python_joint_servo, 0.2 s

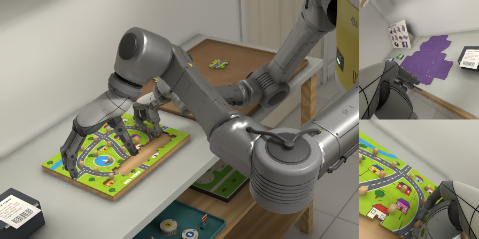R joints 20 22 -25 106 -9 -103 71, 610 -303 826, 1 -2 -100, 69 -72 2, 3, tips 17 37 122, 19 65 124, 7 47 73, -11 45 66. L joints 69 56 -52 113 53 -96 78, 694 224 1111, -1 0 -100, -97 -26 1, 104, tips 9 10 133, 25 -112 135, 6 -113 135, -11 -113 131. Torso joints 732. Base. Camera 570 1200 1764, -3 -85 -52, -99 9 -10
right.servo_j([0.351, 0.383, -0.429, 1.842, -0.153, -1.795, 1.233])
right.gripper.move(0.003)
right.move_thumb(0.017, 0.037, 0.122)
right.move_index(0.019, 0.065, 0.124)
right.move_middle(0.007, 0.047, 0.073)
right.move_ring(-0.011, 0.045, 0.066)
left.servo_j([1.210, 0.983, -0.916, 1.966, 0.933, -1.674, 1.362])
left.gripper.move(0.104)
left.move_thumb(0.009, 0.010, 0.133)
left.move_index(0.025, -0.112, 0.135)
left.move_middle(0.006, -0.113, 0.135)
left.move_ring(-0.011, -0.113, 0.131)
torso.move(0.732)
base.move(0.000, 0.000, 0.000)

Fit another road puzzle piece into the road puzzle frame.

right.servo_j([0.366, 0.398, -0.429, 1.872, -0.131, -1.828, 1.226])
right.gripper.move(0.013)
right.move_thumb(0.016, 0.029, 0.122)
right.move_index(0.018, 0.073, 0.124)
right.move_middle(0.007, 0.047, 0.076)
right.move_ring(-0.011, 0.044, 0.069)
left.servo_j([1.212, 0.984, -0.915, 1.966, 0.934, -1.676, 1.361])
torso.move(0.731)
